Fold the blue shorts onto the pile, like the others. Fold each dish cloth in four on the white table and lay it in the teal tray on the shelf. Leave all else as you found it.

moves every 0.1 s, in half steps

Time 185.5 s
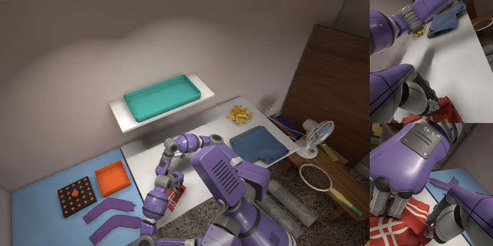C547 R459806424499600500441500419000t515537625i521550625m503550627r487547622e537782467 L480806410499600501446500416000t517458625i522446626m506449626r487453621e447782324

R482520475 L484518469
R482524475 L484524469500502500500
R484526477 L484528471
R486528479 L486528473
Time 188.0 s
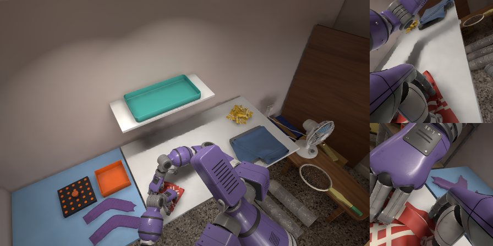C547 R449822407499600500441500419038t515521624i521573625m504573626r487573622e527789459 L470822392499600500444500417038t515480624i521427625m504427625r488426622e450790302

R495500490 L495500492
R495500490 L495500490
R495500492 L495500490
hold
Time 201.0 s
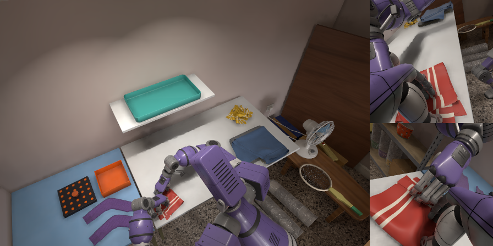C547 R458824408500600500436500423037t515521624i520572625m504573626r487573622e534791464 L458823383512599488443497418038t515480624i521427625m504427625r488428621e450788300

Rt499500500i501502500
Ri502502500 Lr498497500
L496496502
Rt499499501 L490496499
L483496493
L479496487
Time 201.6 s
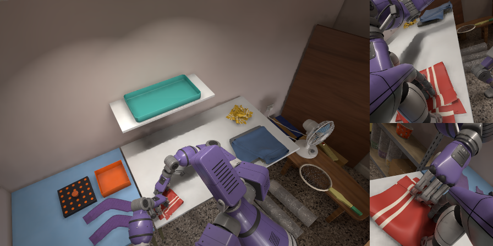C547 R458824408500600500436500423038t515520625i521574626m504573626r487573622e534791464 L458823383512599488442497418038t515480624i521427625m504427625r488426621e450788300

L477496484
Ri501499500 L477498484500496498500
L481498483r498501500
Ri501499500 L483498481
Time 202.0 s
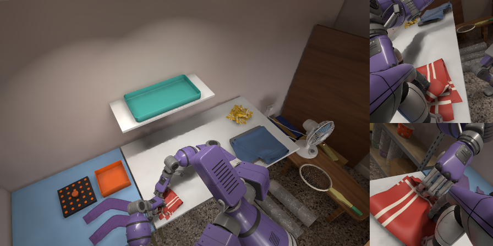C547 R458824407500600500436500423038t514520625i522574626m504573626r487573622e534791464 L453823379512599488443497418038t515480624i521427625m504427625r487425622e451788298

Rt501500500i500499500 L484500477r500501500
Rt502500499i499499500 L490500479r501501500
L495500480
L503500480r501501500
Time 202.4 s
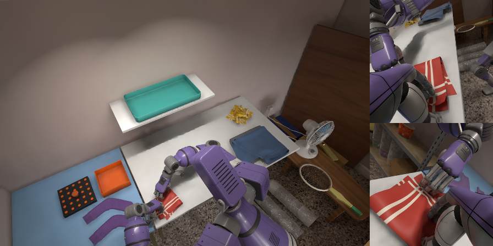C547 R458824407500600501437500422038t515520624i521573626m504573626r487573622e534791464 L451823375512599488443497418038t515480624i521427625m504427625r487426621e452788294

L506500477
L508500477
L511500479
Rm500500499 L511500479e508490475
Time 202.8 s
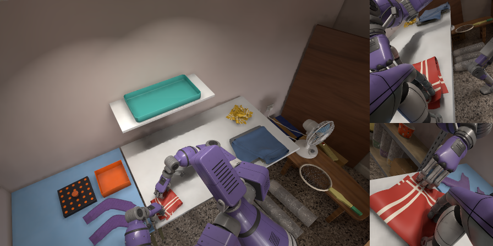C547 R458824408499600501437500422038t515520624i521573626m504573626r487573622e534791464 L453823370512599488443497418038t515480624i521427625m504427625r487427621e453787289

Rt501500500 L512500477
L512500477
Ri500500499 L513500479
L509494483
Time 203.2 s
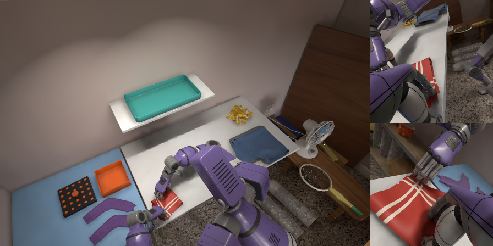C547 R458824408500600501437500422038t515520624i521573625m504573625r487573622e534791464 L455823366512599488443497418038t515480624i521427625m504427625r487427621e455785284

Rt501500501m500500501 L503490486
Ri500501500m500501500r500499500 L499484492
Rt500506499i500497500m500499500r500495500 L498480498
Rt501513497i500493499m500496499 L500476500
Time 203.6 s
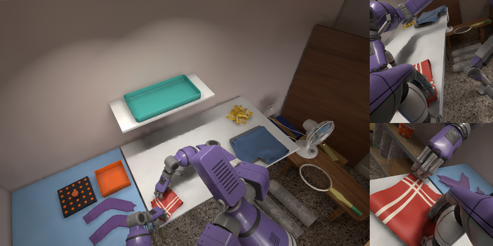C547 R458824408500600501437500422037t515521624i521573625m504573625r487572622e534791464 L456820364512599488443497418038t515480624i521427625m504427625r487427621e456784283

Rt501511498r500496500 L502476502
Rt500505499i500497500m500498500r500497500 L502476506
Rt500499501m500499501r500497500 L503478508
Rt499497501r500497500
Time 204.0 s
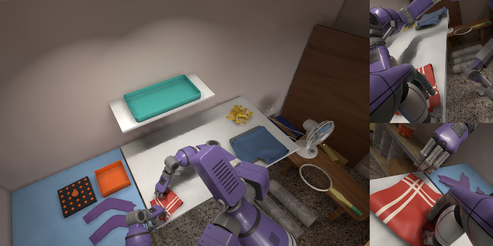C547 R458824408500600501437500422023t516531623i521567624m504570625r487567622e534791464 L456815365512599488443497418038t515480624i521427625m504427625r487427621e455783284

Rt499497501 L500494502
Rm500499500r500498500
Rt500498501r500498500
L502500502t500502500i500498500m500498500r500497500
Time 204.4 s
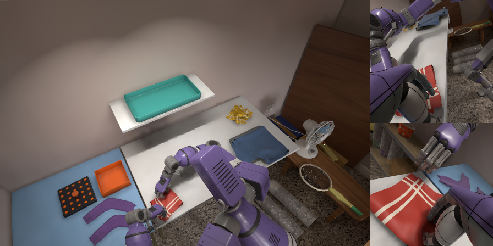C547 R458824408499600501437500422025t515528624i521567625m504569625r487564622e534791464 L456814365512599488443497418038t515480624i521427625m504427625r487427621e455783285

R500490500t500497501i500502501m500501500r500502500 L513494517502502502500t500503500i500497500m500497500
R500478500t500493500i500506501m500504500r500508500 L525488536504506504500
R500474500t500491500i500508500m500507500r500511500 L533488546506506506500
R500478500t500492500i500507500r500510500 L535492546506506506500e488498529
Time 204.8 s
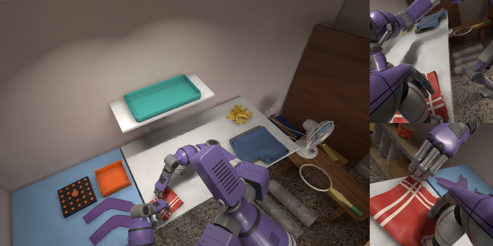C547 R458820408499600501437500422038t515521624i521574625m504574625r487572622e534790464 L461812372509599491441498420044t515482624i521424625m504424625r487424621e453783289

R502482500500502500500 L537496545506506506500
R502486502502506502500 L537498545506506504500
R506490506502506504500 L539504545504506502500
R509490507502506504500 L541506543504506504500
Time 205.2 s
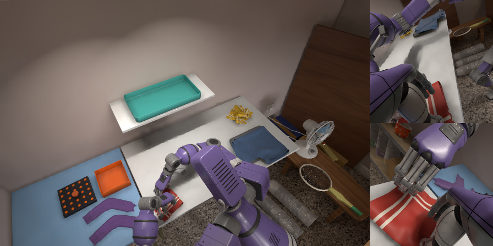C547 R459818408498600502434500425044t515518624i521576625m504576625r487576622e534788464 L469812382506600494437499422044t515483624i521424625m504424625r487424621e450784297

R513492509502506502500 L543506543504506504500
R513494511502506502500 L541508543504506504500
R515496513502506504500 L539512541504508502500e493506541
R515498515502506504500 L537514539504506502500e495506538
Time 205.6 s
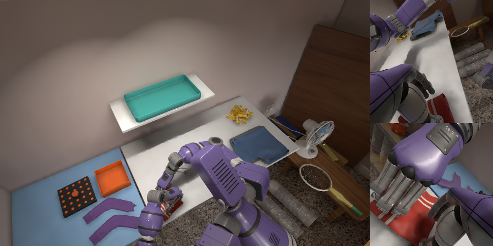C547 R461816410496600503431500427044t515518624i521576625m504576625r487576622e538787467 L477814390504600496434499425044t515483624i521424625m504424625r487424621e449786306

R519508517 L533522536e496510534
R519520515 L528532532
R513520511 L518524521
hold
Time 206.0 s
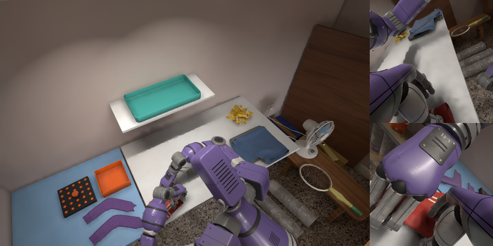C547 R465819414495600504430500428044t515518624i521576625m504576625r487576622e543789469 L483819397503600497433500426044t515483624i521424625m504424625r487424621e448788312

hold
L500500498
hold
R500506500 L498506500
R500512500 L494514498
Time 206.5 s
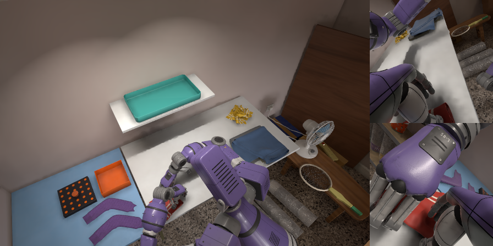C547 R465819413495600504430500428044t515518624i521576625m504576625r487576622e543789469 L483819396503600497433500426044t515483624i521424625m504424625r487424621e448789312

R500518500 L492518499
R500518500 L494518500
R500520500 L498518500
R500518500 L500518500
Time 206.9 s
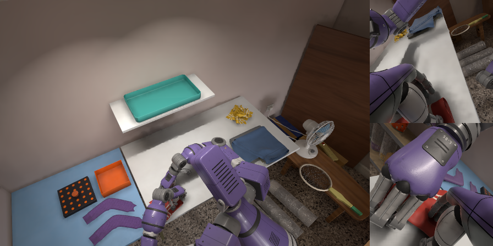C547 R465823413495600504430500428044t515518624i521576625m504576625r487576622e543791469 L481823396503600497433500426044t515483624i521424625m504424625r487424621e449791311

R500512500 L500512500
hold
hold
Rt500504500i500498500m500498500r500498500 L498502498t500498500i500502500m500503500r500502500
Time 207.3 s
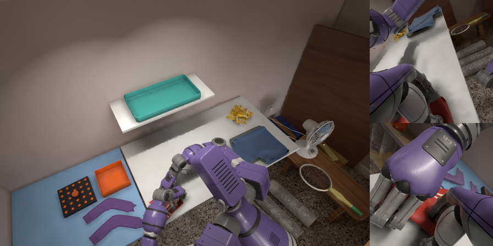C547 R465825413495600504430499428043t515518624i521576625m504576625r487576622e544792469 L481824396503600497433500426044t515483624i521424625m504424625r487424621e449791311

R498504498t500506500i500495500m500495500r500495500e496494500 L498502496t500495500i500505500m500505500r500505500
R496504496t500506500r500495500 L496502496m500505500
Rt500505500i500495500m500495500r500495500 L496502496t500496500i500505500m500505500r500505500
R498504498t500504500i500495500m500495500r500495500 L496502496t500496500i500505500m500505500r500505500
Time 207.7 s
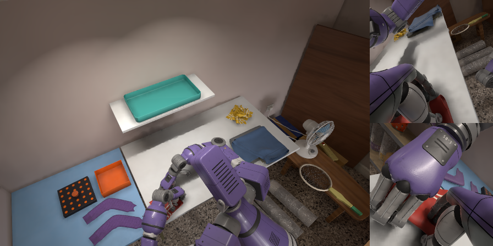C547 R464825413495600504430499428033t515524624i521572625m504571625r487571622e543791469 L481824396503600497433500426035t515479624i521429625m504429625r487429621e449791310

R498502498t500504500i500495500m500495500r500495500 L496502496i500505500m500505500r500505500
R496504496t500504500i500495500m500495500r500495500 L496502496t500497500i500505500m500505500r500505500
Rt500504500i500495500m500495500r500495500 Lt500497500i500505500m500505500r500505500
R498504498t500504500i500495500m500495500r500495500 L498502496t500497500i500505500m500506500r500505500
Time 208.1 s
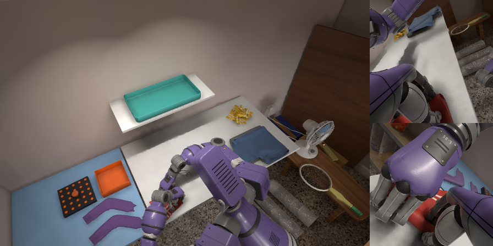C547 R464825412495600504430499428022t515529624i521567625m504564625r487564622e542791468 L480824395503600497433500426024t515475624i521436625m504436626r487436622e449791310

R498504498t500504500i500495500m500495500r500495500 L496502496t500497500i500505500m500506500r500505500
R498504498t500504500i500494500m500495500r500495500 L496502496t500496500i500505500m500506500r500505500
R498504498t500504500i500494500m500495500r500495500 L496502496i500505500m500506500r500505500
R498504498t500505500i500494500m500495500r500494500 L496502496t500496501i500506500m500506500r500505500
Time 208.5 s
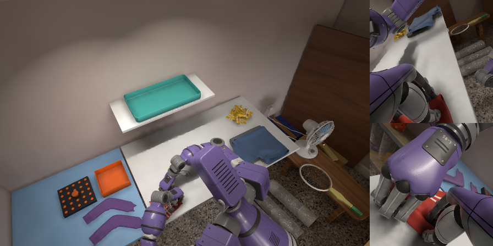C547 R463824411495600504430499428012t515533625i521562626m504558625r487558622e541791468 L479824394503600497433500426015t515471624i521441626m504443626r487442622e449791309

R498504496t500505500i500493500m500495500r500494500 L496502496t500496500i500506499m500506499r500505500
R498504496t500505500i500493500m500495500r500494500 L496502496t500495500i500506499m500506499r500505500
R496506498t500506499i500492499m500495499r500494500 L496504496t500494500i500506500m500506500r500505500
R496506498t500507500i500491499m500494500r500494500 L496504496t500494500m500506500r500506500
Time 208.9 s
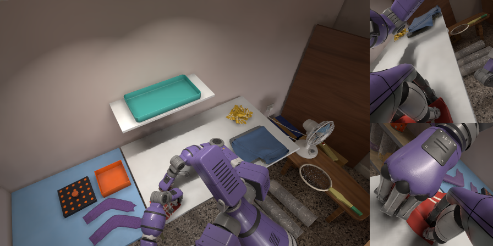C547 R462824411495600504430499428005t516535625i521557627m504553625r487552622e540791467 L479824394503600497433500426007t515469625i521446626m504447626r487446622e449791308

R498506496i500493499m500495500 L496504496t500493499i500506499m500506499r500506500
R498506496t500503499i500497499m500495500 L494504496t501490497i499507497r500506499
Rt500515496i499490497m500496498 L494504496t502474491i498515494m501509495
R498506498t502530488i498482493m501492495 L496504496t505461482i497523489m502513492
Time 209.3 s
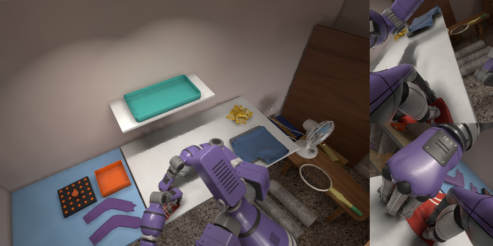C547 R462824410495600504430499428002t515534626i521552626m504550626r487548622e540791467 L478824393503600497433500426005t515468625i521447626m503449627r486451623e449791307

R498506500t505543479i497476489m501489493 L498504496500500500500t506457479i498525488m502514492
Rt505545476i497475487m501486492
Rm501486492 Lr502507497
Rt505545476 Lt505458478i497525487m501515492
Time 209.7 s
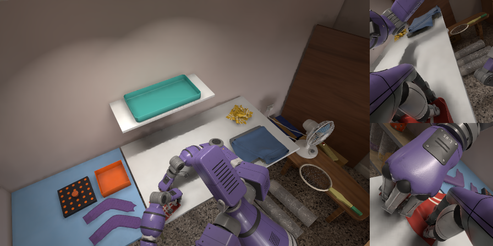C547 R462824410495600504430499428000t515536626i521552626m503551626r487548622e539791467 L478824393503600498433500426002t515466625i521448626m505449626r487452622e449791307

Ri497474487 L500508500
Li497526487
Lr502506497
Lm503515492
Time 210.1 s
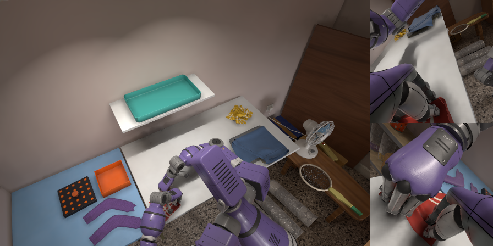C547 R462824410495600504430499428000t515537626i521552626m502551626r487548622e539791467 L478824393502600497433500426002t515466625i522449626m502450626r487452622e449791307

R498492502498502496500 L498492496500500500500t506457478
R498470500495502492500 L496472494502500504500
R496452498496502494500 L495454492504500504500
R496446496496504496500 L495448490506500504500
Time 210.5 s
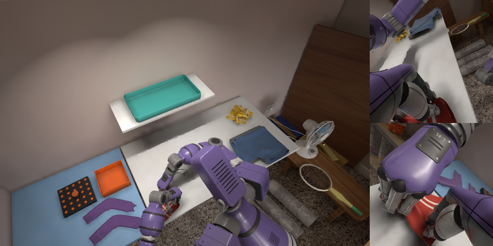C547 R461817409499600501429500429000t515537626i521552626m502551626r487548622e537789466 L477817392500600500433500426001t515466625i522449626m504451627r488454621e449789306

R492448495498504500500 L491446491504500504500e495466488
R487448493502502502500 L487448489504498504500e497468488
R483450489504502504500 L485450489504498504500
R481450487504502504500 L483452487504498504500
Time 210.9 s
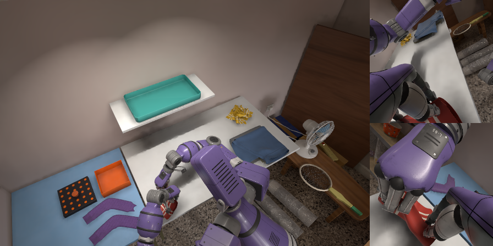C547 R459808408498600502428500431000t515537626i521552626m502551626r487548622e533783465 L475808390498600503433501426001t515466625i522449626m504451627r488454621e448783304

R481452487504502504500 L483452489502498504500
R481450487504504504500e477462488 L483448489502498504500
R483450489504504506500 L487450491504498506500
R485450493507504510500 L487450493509498507500
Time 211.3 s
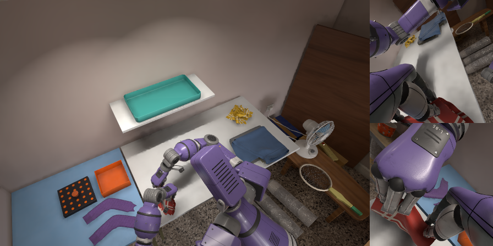C547 R455797405495600505426500433000t515537626i521552626m502551626r487548622e529776462 L471797388495600505434500425001t515466625i522449626m504451627r488454621e448778303

R487450493509504509500 L490448495509496509500
R488450495509504509500 L488448497509496509500
R486448497509504509500 L488448497509496509500
R486450497509504509500 L488450497509496509500e501472492
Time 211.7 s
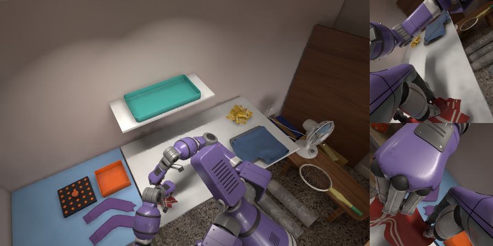C547 R452787404488599511424498435000t515537626i521552626m502551626r487548622e526769460 L468786388488599512436501423001t515466625i522449626m504451627r488454621e448774302

R490464499507504508500 L492462499506498506500
R496484500
hold
hold
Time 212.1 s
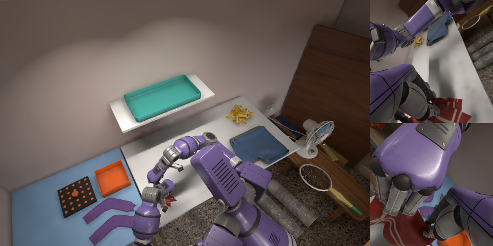C547 R451782404485598514423498436000t515537626i521552626m502551626r487548622e525766459 L467782388486598514436502423001t515466625i522449626m504451627r488453622e448771301

R500500500
hold
hold
hold
